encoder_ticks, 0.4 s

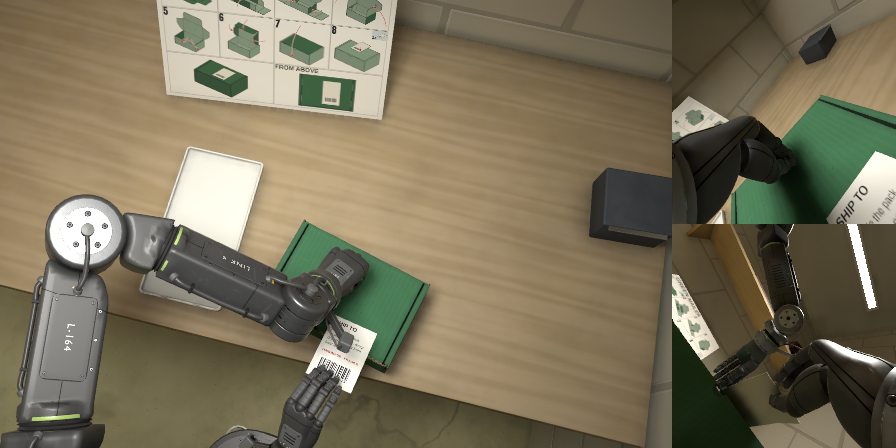R joints -17 15 -62 120 -122 -67 77, 326 -26 946, 94 -28 -19, 25 17 95, 14, tips 12 26 104, 18 52 106, 3 53 106, -10 52 102, -23 54 92. L joints 99 22 -115 115 42 -61 94, 488 -18 921, 9 -3 -100, -94 33 -9, 0, tips 12 -42 101, 20 -39 104, 3 -41 105, -11 -42 102, -23 -44 92. Torso joints 710. Base. Camera 218 -82 2043, 30 10 -95, 33 -94 0
1855,2216,1348,3409,663,1285,2919,14,12,26,104,18,52,106,3,53,106,-10,52,102,-23,54,92,3174,2294,738,3354,2520,1350,3119,0,12,-42,101,20,-39,104,3,-41,105,-11,-42,102,-23,-44,92,710,0,0,2048

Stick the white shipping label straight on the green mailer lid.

1856,2215,1348,3410,665,1286,2917,15,14,25,105,17,52,106,3,53,106,-10,52,102,-23,54,92,3160,2290,730,3351,2505,1351,3127,0,10,-39,102,20,-41,106,3,-41,106,-11,-43,102,-23,-45,92,710,0,0,2048
